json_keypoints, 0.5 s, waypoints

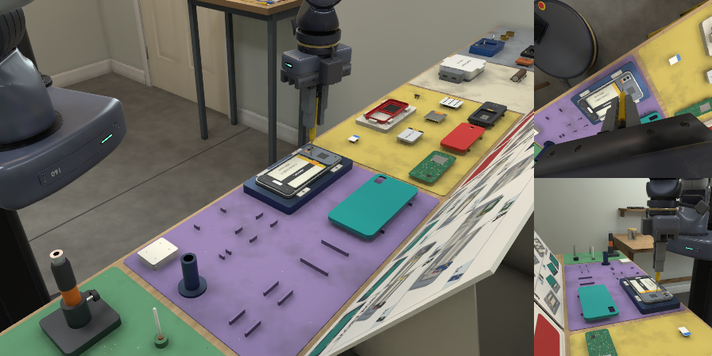R 510 232 100, 0 -1 -100, 54 84 -1, 11. Base. Camera 713 -456 449, -33 77 -55, 92 38 -1
{"arm": {"points": [510.3, 232.9, 219.9, 501.8, 219.1, 100.0, 518.6, 245.3, 99.8]}, "base": [0.0, 0.0, 0.000]}

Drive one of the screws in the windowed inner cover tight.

{"arm": {"points": [507.8, 231.5, 219.1, 497.7, 233.3, 99.1, 517.6, 230.0, 99.0]}, "base": [0.0, -0.2, 0.000]}
